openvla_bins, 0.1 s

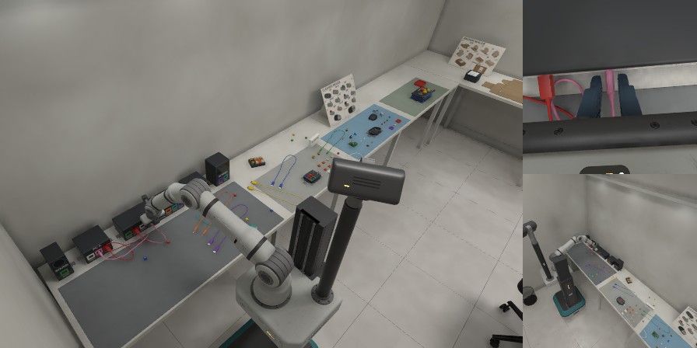R -570 252 1737, -34 47 81, 70 -45 56, 19. Base. Camera 1419, 6 -75 -66

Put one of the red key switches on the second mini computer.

130 123 122 128 128 128 55 128 128 128
